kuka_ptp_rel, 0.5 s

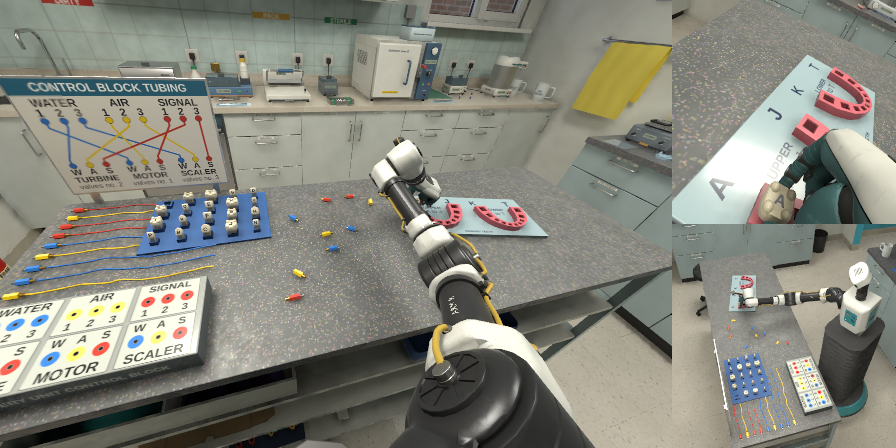R joints 35 58 63 8 -98 102, 374 -768 925, 19 -17 -97, -61 -79 1, 16, tips 16 25 124, 15 69 125, 6 45 63, -10 43 56, -22 42 51. Torso joints 276. Base. Head -46 35. Camera 98 -69 1385, 51 -58 -63, -71 -70 6

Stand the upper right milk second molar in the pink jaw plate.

PTP_REL {A1 2.22, A2 0.44, A3 0.04, A4 -0.71, A5 -1.49, A6 -1.71}
GRIP(31.0)
SET_thumb({thumb_x 0.4, thumb_y -15.8, thumb_z 1.3})
SET_index({index_x -0.6, index_y 15.3, index_z 1.3})
SET_middle({middle_x 0.0, middle_y -1.6, middle_z 6.1})
SET_ring({ring_x 0.1, ring_y -1.9, ring_z 3.8})
SET_little({little_x -0.4, little_y -1.0, little_z 3.6})
